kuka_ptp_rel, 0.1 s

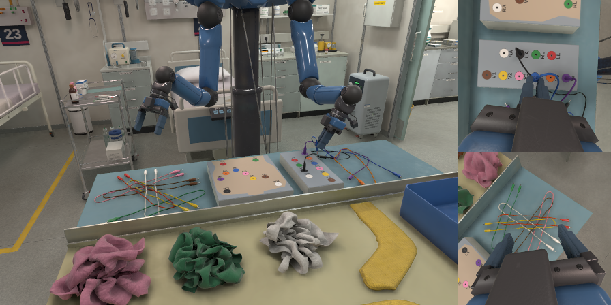R joints 42 3 122 0 -88 0, 430 -531 223, 45 -40 -80, -67 -74 0, 94. L joints 3 19 86 30 -105 -93, 545 130 126, -2 -48 -88, -99 13 -5, 10. Torso joints 805. Base. Camera 1573 -434 630, -89 17 -42, 20 98 -3

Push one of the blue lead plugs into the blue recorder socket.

R: PTP_REL {A1 0.05, A2 -0.01, A3 0.02, A4 0.04, A5 0.00, A6 -0.03}
L: PTP_REL {A1 0.54, A2 0.39, A3 -2.72, A4 1.49, A5 0.95, A6 -0.48}
L: GRIP(0.0)
